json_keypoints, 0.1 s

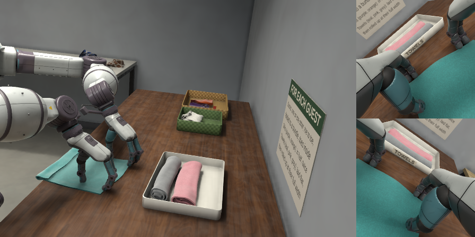R 743 -148 826, -3 0 -100, 100 -9 -3, 64, tips 21 16 153, 30 100 155, 6 100 155. L 774 31 826, -3 1 -100, -97 22 4, 64, tips 21 -16 153, 30 -100 154, 6 -100 154. Base. Camera 1093 -1069 1402, -10 94 -33, 99 14 9
{"right": {"points": [747.0, -148.2, 946.1, 701.6, -143.9, 827.5, 784.9, -151.6, 824.8], "thumb": [21.2, 15.7, 153.3], "index": [30.0, 99.7, 154.8], "middle": [5.9, 100.0, 154.8]}, "left": {"points": [778.4, 30.5, 945.8, 733.4, 40.6, 827.4, 815.0, 22.0, 824.4], "thumb": [21.1, -16.1, 153.0], "index": [30.0, -100.2, 154.4], "middle": [5.7, -100.4, 154.3]}, "base": [0.0, 0.0, 0.000]}

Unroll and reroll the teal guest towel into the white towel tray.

{"right": {"points": [747.0, -148.2, 940.4, 701.6, -143.9, 821.7, 785.2, -151.7, 819.2], "thumb": [21.4, 15.8, 153.3], "index": [30.0, 99.2, 154.8], "middle": [6.0, 100.0, 154.8]}, "left": {"points": [778.6, 30.4, 940.2, 733.8, 40.4, 821.7, 815.3, 21.8, 818.8], "thumb": [21.2, -16.4, 153.0], "index": [29.9, -99.5, 154.4], "middle": [5.8, -100.4, 154.2]}, "base": [0.1, -0.1, 0.000]}
